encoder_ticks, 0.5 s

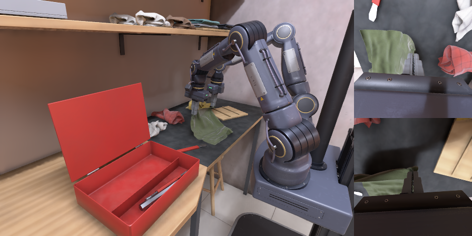R joints -15 27 -5 96 -22 59 28, 484 -175 119, 7 -1 -100, -11 -99 0, 2. L joints -34 42 -9 82 -15 62 118, 504 7 120, 8 -1 -100, 99 -11 8, 2. Torso joints 441. Base. Camera 57 845 471, 51 -77 -38, -83 -56 2
1877,2353,1988,3143,1799,2715,2364,2,1657,2527,1946,2984,1877,2751,3392,2,441,0,0,2048

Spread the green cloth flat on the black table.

1932,2489,1994,3002,1838,2767,2303,1,1721,2666,1960,2813,1912,2836,3332,1,441,0,0,2048
